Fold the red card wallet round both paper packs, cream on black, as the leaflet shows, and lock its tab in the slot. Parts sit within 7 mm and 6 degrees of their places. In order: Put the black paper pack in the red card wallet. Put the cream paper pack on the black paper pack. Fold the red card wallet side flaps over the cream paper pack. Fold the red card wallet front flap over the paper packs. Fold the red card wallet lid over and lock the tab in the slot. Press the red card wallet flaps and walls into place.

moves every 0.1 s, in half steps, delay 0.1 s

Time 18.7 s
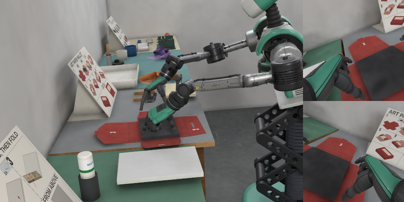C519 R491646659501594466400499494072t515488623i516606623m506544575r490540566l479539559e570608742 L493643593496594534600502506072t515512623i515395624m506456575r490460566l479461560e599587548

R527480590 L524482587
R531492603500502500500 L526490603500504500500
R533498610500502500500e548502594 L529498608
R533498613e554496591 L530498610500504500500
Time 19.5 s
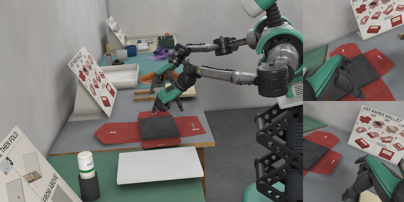C519 R503640697499594466400498498072t515488623i516606623m506544575r490540566l479539559e586607775 L503638631497594534600502503072t515512623i515395624m506456575r490460566l479461560e588592552

R533498610 L529494608500504500500
R533498610501502499500 L530498610
R533498610 L529498608500502500500
R533498610500504500500 L529498608500504500500
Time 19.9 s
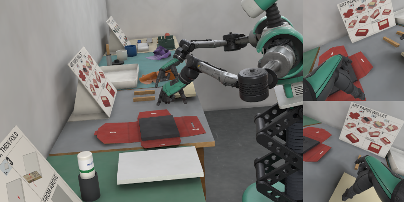C519 R509640719498594466400498499072t515488623i516606623m506544575r490540566l479539559e601605788 L509637652498594534600502501072t515512623i515395624m506456575r490460566l479461560e575597560

R533498610 L529498608
R533498610 L529498608500502500500e433520580
R533498610501502499500 L530498607500502500500
R533498610501504499500 L530496607500504500500
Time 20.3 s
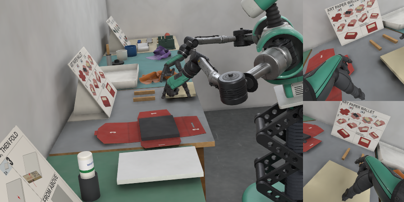C519 R517639744498594466400498501072t515488623i516606623m506544575r490540566l479539559e616601796 L515637677499594534600502499072t515512623i515395624m506456575r490460566l479461560e561603574

R531500606 L528498603
R528498597499502499500 L526498594e460510590
R521498573500502500500 L520500572e473504568
R515498548 L513498546500502503500
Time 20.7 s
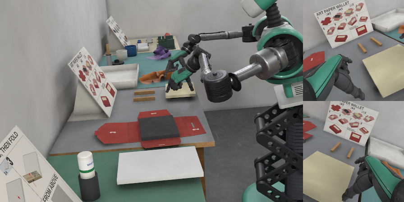C519 R523639764498594466400499503072t515488623i516606623m506544575r490540566l479539559e629597800 L521637697499594534600501498072t515512623i515395624m506456575r490460566l479461560e551606593

R507498521 L507498521
hold
L500500500
hold
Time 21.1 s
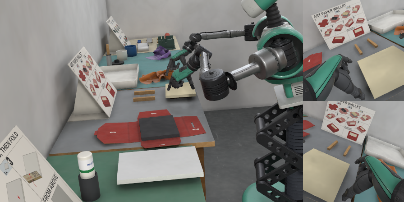C519 R524639768497594466400498503072t515488623i516606623m506544575r490540566l479539559e632595800 L522637701499594534600502497072t515512623i515395624m506456575r490460566l479461560e549606599

L500500500
hold
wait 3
R504518499 L501518504
R507538496 L500536508
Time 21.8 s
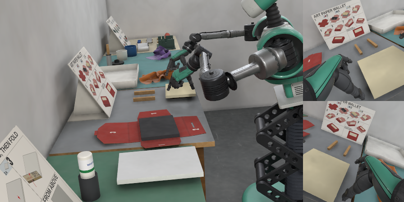C519 R524639768497594467400498503072t515488623i516606623m506544575r490540566l479539559e632595800 L522637701499594534600503497072t515512623i515395624m506456575r490460566l479461560e549606599

R510554493499502499500 L500552514
R508554489 L500552517500502500500
R505538483 L502538518
R502516477 L502518521
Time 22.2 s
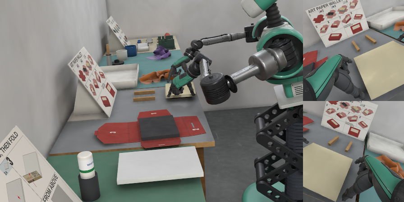C519 R526649766498594466400499504072t515488623i516606623m506544575r490540566l479539559e633597800 L522647704499594534600502496072t515512623i515395624m506456575r490460566l479461560e549610601

R500502477 L502502521e493496521
R500498480e494494500 L502496518
R500484486 L502482513
R501470490 L502468510
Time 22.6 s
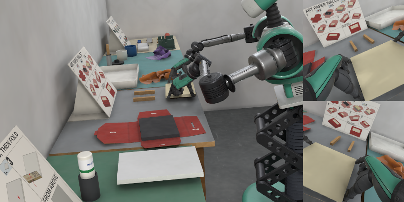C519 R526650763497594466400499504072t512487623i514606623m506544575r490540566l479539559e632597800 L522648707499594534600502496072t513512623i513395624m506456575r490460566l479461560e549611604

R500458492t505500501 L503458506t505500500i504499500
R501458493t506500501 L503456506
R501470493t507500501i504500501 L504470504t507500500i505499500
Rt508500501i505500501 Lt508500501
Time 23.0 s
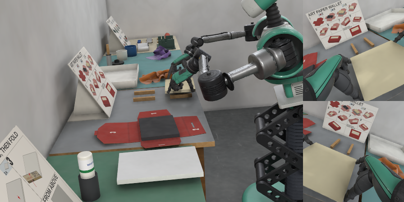C519 R526643763497594467400499505072t511488623i512606623m506544575r490540566l479539559e633595800 L522641708499594534600502497072t511512622i512396624m506456575r490460566l479461560e548608605

Rt509500501 Lt508500501i506498500
Rt510501501i506500500 Lt508499501
Rt510501501i506500500 Lt508499501i506497500
R500496486t510501501i506500500 L501494504t509499501i507497500
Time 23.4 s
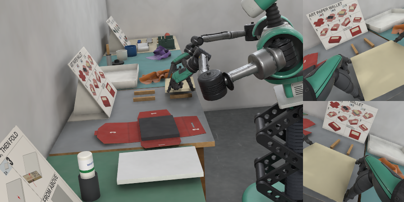C519 R526642763497594467400499505072t512487623i514605624m506544575r490540566l479539559e633595800 L522640707499594534600502497072t512512623i514395624m506456575r490460566l479461560e548608605

R495498473t510501501 L497494492503500500500t509499500
R491498455t510502501 L493496473t510500500
R482498427500494500500t511502501i506502500 L486496445
R473498401 L483496422501498501500t511500500e521490423
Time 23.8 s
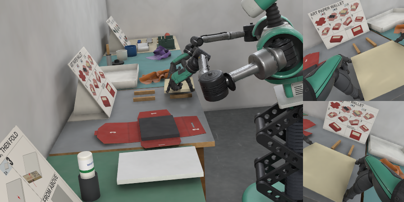C519 R525642760497594467400499505072t513487623i514604624m506544575r490540566l479539559e631596800 L520640703499594534600502497072t513512623i515394624m506456575r490460566l479461560e548608602

R468498383497494500500 L477498406e531486410
R467498376497494500500t510502501i506501500 L476498401503498500500t511499500e540484407
R467498376497494500500t511502501i506501500 L476498399501498499500t512499500e548484407
R467498373499494501500 L476496399501498499500t512498500e554480413
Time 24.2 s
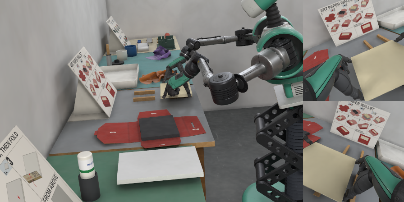C519 R518643740498594467400499502072t514488623i515606624m506544575r490540566l479539559e619601797 L515641683498594534600502500072t513512622i515394624m506456575r490460566l479461560e555606585

R468498375499494501500t511502501 L476496399503498500500t511497501e558476417
R468498375497494500500t512502501 L476498399503498500500t510497501e562474424
R468500375497494500500 L474498400503498500500t508497501i505499500e564470431
R467496373499494501500 L474496400501496501500t511497500
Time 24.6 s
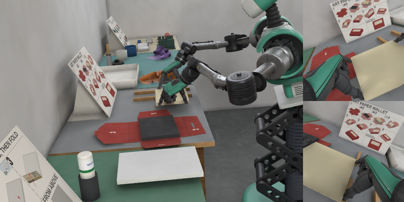C519 R511643718500594467400499499072t515488623i515605624m506544575r490540566l479539559e603606789 L510641661498594534600502502071t513511623i515394624m506456575r490460566l479461560e567601567

R470500373499494501500i506501500 L474496400t505497500
R470498373499494501500e422508425 L474496400501498501500t509498500
R468498375497494500500e428502419 L476498401503498500500t508498501i505500500
R470498376497494500500i507502500e432500415 L476498401503498500500t508498501
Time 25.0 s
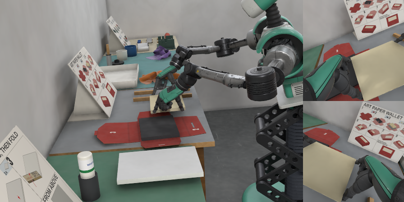C519 R504644696500594467400499497072t516488623i515605624m506544575r490540566l479539559e588609776 L504641639497594533600502505071t511511622i515394623m506456575r490460566l479461560e580595556

R470498376499494501500e439500408 L474496403501498501500
R471500377499494501500e445500405 L474498403501498501500i506499500
R473500379t510501500e453498402 L474502406
R474506383e460498403 L476508410t508497501
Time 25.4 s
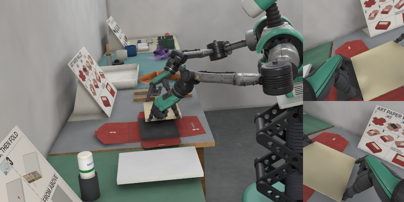C519 R497644678501595467400499494072t516489623i516607623m506544575r490540566l479539559e576608759 L499642620496594533600502508071t511511622i515395624m506456575r490460566l479461560e591590551

R477510391499496501500 L478510420501502501500i507499500
R482512404t510500500i505499501 L479512432
R489508428 L484510454
R495504448 L491506475501502501500
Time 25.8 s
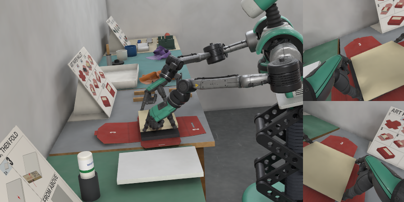C519 R491648657502595468400500493072t516488623i516607623m506544575r490540566l479539559e570608742 L494645600496594533600501509071t511511622i515395624m506456575r490460566l479461560e596588549

R502500469t511500500 L499500496
Rt510500500 L500496508
R505496486i505499501
Rt509500500
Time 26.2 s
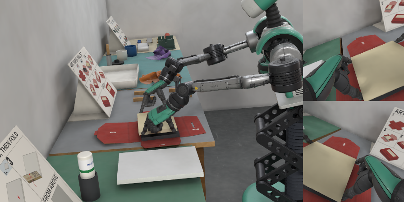C519 R490648654501595467400499493072t517488623i516606624m506544575r490540566l479539559e569608737 L493646597496594533600501509071t511511622i515395624m506456575r490460566l479461560e597588549

Li507498499
Rt508501500 L500498514
R505500489497496500500 L504502515i507497499
R505508489 L506508517501500501500
R504512490497494500500t510500500i504499501 L506512517i506497499
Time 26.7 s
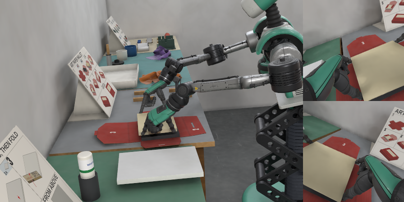C519 R490649654501595467400499493072t516488623i516606624m506544575r490540566l479539559e569608736 L493646597496594533600501509071t511511622i515394624m506456575r490460566l479461560e597588549

R504510493 L506510514501500501500t506498501i506497499
R504502501t511500500 L506504503i506496499
R504498510 L506498491t507498501
R502496516 L504496484i505497498
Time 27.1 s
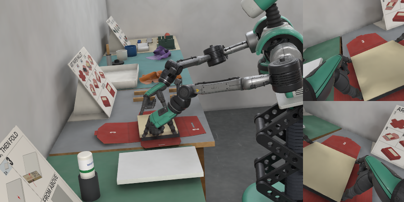C519 R490651655501594467400498491072t518488623i516606624m506544575r490540566l479539559e569610737 L494648597495594533599502511071t512510622i517393623m506456575r490460566l479461560e597588548

R499496518t505501500 L503494483t503499500i503498499
R500496514t500501500i498500500 L501496487i498500500
Rt492500500i497500499 Lt499503500i495501500
Rt490500500i496501499 Li494501500
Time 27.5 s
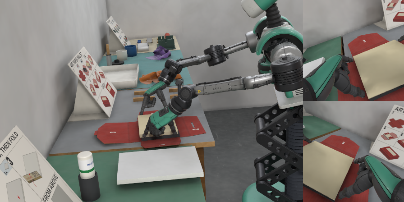C519 R490651658502594466400499490071t526488623i519605624m506544575r490540566l479539559e570610740 L495648594495594534600502510069t517508623i521393624m506456575r490460566l479461560e599587548

Lt499503500
Rt496500500i499503499 Lt502502500
R499498504 L501498496t500501500
R499498516503498497500 L503496486499502496500t499500500
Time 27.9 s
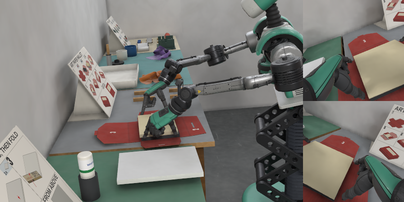C519 R490651658502594466400499490070t516488623i515603625m506544575r490540566l479539559e570610740 L495648594495594534600502510072t516512623i515394624m506456575r490460566l479461560e599587548

R498496534504496496500e499486518 L502494469494504489500
R497492558507494490500 L502490446490506482500
R495492574507492487500 L505488429487508476500
R496492582510492484500 L507486421485510475500
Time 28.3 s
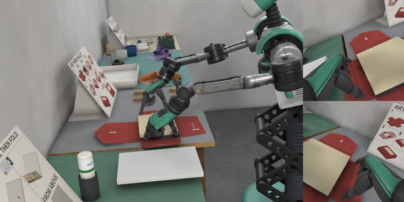C519 R490650664506595469401502488071t515488623i515606624m506544575r490540566l479539559e570608744 L495647588502595530600496508072t516512623i515394624m506456575r490460566l479461560e599587548

R496492576510492487500 L506486428487510476500
R498492559507494490500 L505490443490508482500
R499496538504496493500 L504494462493506487500
R499496518
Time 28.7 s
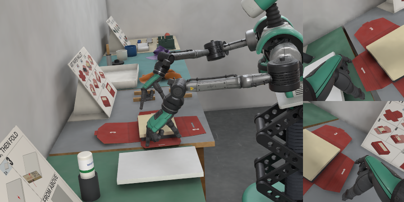C519 R490649679516595474402512484072t515488623i515606624m506544575r490540566l479539559e571606749 L497645573519596522598480502072t515512623i515394624m506456575r490460566l479461560e595588549

R500498506501498499500
L500498500
hold
hold
R500510497500500497500 L500510503500500497500
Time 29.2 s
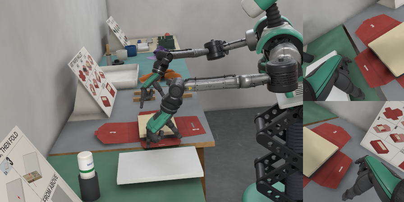C519 R490648681518595476403514482072t515488623i515606624m506544575r490540566l479539559e571606750 L497644571521596520597478501072t515512623i515394624m506456575r490460566l479461560e595588549

R500524492498500493500 L500526506503500494500
R501528484498502493500 L499530513504498493500
R502520477496502496500 L499520518506498497500
R502500477491498497500 L500502520511504503500
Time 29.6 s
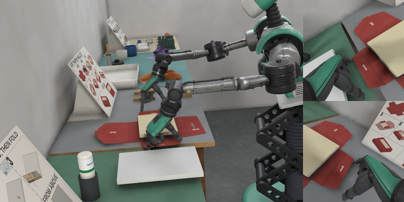C519 R490652680521594475403517483072t515488623i515606624m506544575r490540566l479539559e571607747 L497648572524595521597475501072t515512623i515394624m506456575r490460566l479461560e593589550

R500484483489492497500 L503490514520510505500
R500470486484488496500 L500478508528514508500
R500464486482484496500 L499472507533518509500i503500501
R500460483482482496500i502500500 L496464513528520508500
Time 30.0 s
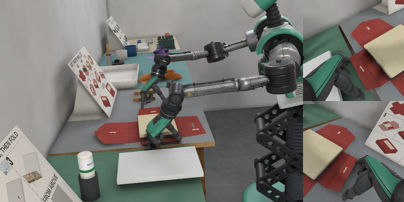C519 R490650676524592469404518478072t515488623i514606624m506544575r490540566l479539559e570607745 L497647575523592531597478494072t515512623i513394623m506456575r490460566l479461560e593589550

R500456475480482497500 L496458524523518505500i503500501
R502458463483486503500e496490487 L498460537518514507500
R506468456485494510500 L499468547514506511500
R509484450488498519500i501504499 L501482554510502518500
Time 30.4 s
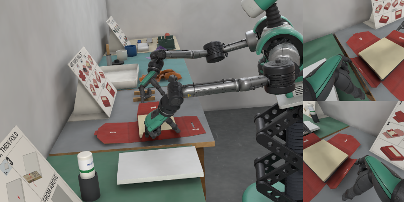C519 R490642671529587460408515465070t515488623i515603625m506544575r490540566l479539559e569606743 L496639580522587544597485479071t515512623i516395624m506456575r490460566l479461560e593589550

R511500449489500523500 L502498555507500524500i501499500
R509512450489500526500i501505498 L502514549507500527500
R506522456488500524500 L502524544507500527500
R505528466490500521500 L501530534506500523500
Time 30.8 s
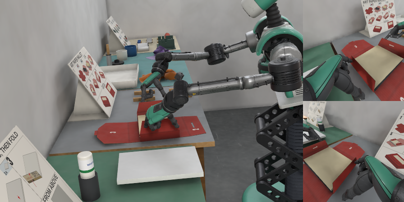C519 R491641660517587454407499464071t515488623i516605624m506544575r490540566l479539559e571610744 L496638590510587549598501478072t515512623i516394624m506456575r490460566l479461560e597587549

R505530474495500514500 L500532525504500515500
R504530479496502510500i500504498 L500530520502498510500i499501500
R504530482497504506500 L500530517502496507500
R503524483497512503500i499504498 L500524517500488503500
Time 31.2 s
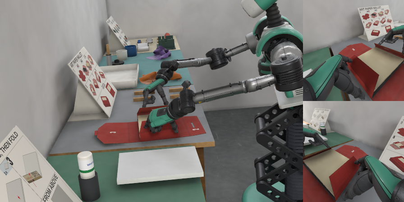C519 R492646654507586450408486464071t515488623i516604624m506544575r490540566l479539559e573616744 L496644596499586552597514479072t515512623i517393623m506456575r490460566l479461560e599587548

R503514486500520500500 L502516516500480500500
R508506489500522500500i499505498e503504503 L507504513500478500500
R518502493500516500500i499505498 L516502510501484499500i499502501
R534502497 L533502509e528488494
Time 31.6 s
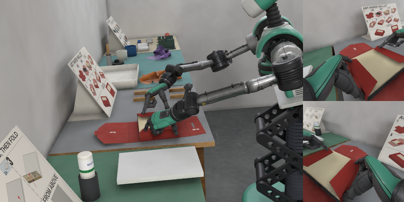C519 R492649652499586449405484475071t512488623i516605624m506544575r490540566l479539559e574618743 L496646599491585551598517490072t513512623i516393623m506456575r490460566l479461560e601585548

R552504498500504497500t506498500 L552504509500496497500
R564504500t508498500 L564502509t507502500i498504501
R566504500t509498500i498501499 L567504509t509502500
R562504502t510497500i498500500 L562504508501500499500t510502500
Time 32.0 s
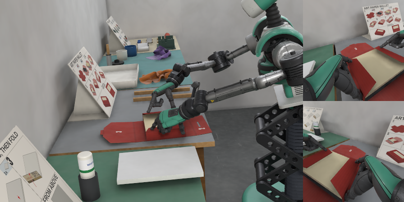C519 R499649652498586449404484478071t509489623i516608623m506544575r490540566l479539559e577621749 L502646600489586551598516493072t509511623i516393623m506456575r490460566l479461560e608582547

R559504502499498499500t511497500e519512529 L559504505501502499500t511501500
R543506505501486499500t512498500 L544504498501512499500t512500501i499503501
R523506511501474499500t512498500i499499500 L524504490500526497500t512500501i499504501
R503504514501468499500t510498499 L508504486503534497500t511499501
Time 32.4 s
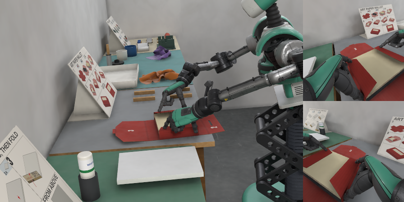C519 R512649653499586449405484474073t514488623i515608623m506544575r490540566l479539559e580623755 L515646600491586551598517490073t513513622i515394624m506456575r490460566l479461560e616579546

R497502514500468497500t503500499i500496501 L503502486503534497500t504499500i500506501
R497498511499478499500t495501500 L501502490501524499500t495499500i500508502
R502498507500490500500i501494502 Lt493500500i501509503
Rt495501501i501495502 Li500509503
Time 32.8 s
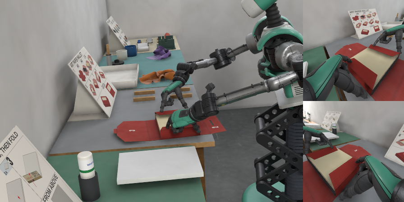C519 R512649656510586450411485457075t522486622i514609622m506544575r490540566l479539559e580619758 L516647598501585552594517471073t523512623i515394623m506456575r490460566l479461560e615584546

R500500500i501495502 Lt497500500i500510503
Rt498500500i500495502 Li500510502
Rt499500500i500495502 Li500510502
R506500500499500499500 Li500510502
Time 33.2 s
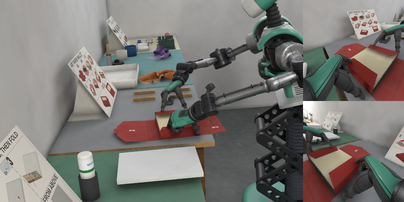C519 R512649656510586450412484455073t516487623i515606623m506544575r490540566l479539559e580619758 L516646598502585552593517469071t515512623i515397624m506456575r490460566l479461560e615584546

R528500502496504493500 Li500510502
R557500505491508489500 Li499510502
R585500507488514486500
R599502507486516483500e550530546
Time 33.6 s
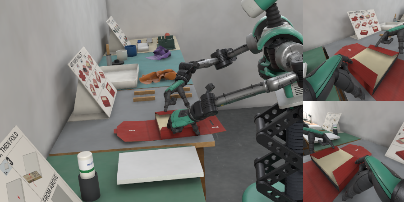C519 R516649656512585448411485457072t515488623i515606624m506544575r490540566l479539559e582621761 L516646598502585552593517469070t515512623i516399625m506456575r490460566l479461560e615584546

R582508504482510496500 L503504500
R554516505479504510500
R533522504478500523500 Li499509502
R524522504476498527500
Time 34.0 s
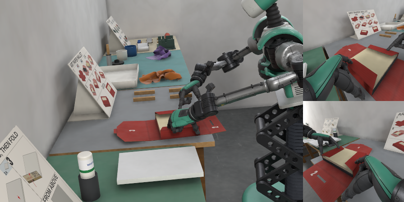C519 R533649657508577436407483467072t515488623i516606624m506544575r490540566l479539559e593628769 L516646598502585552593517469069t515512623i516400625m506456575r490460566l479461560e615584546

R520522503478498529500i499495501
R518522501479502527500
R515516493485512519500i499495501
R510510487490526507500i499493502
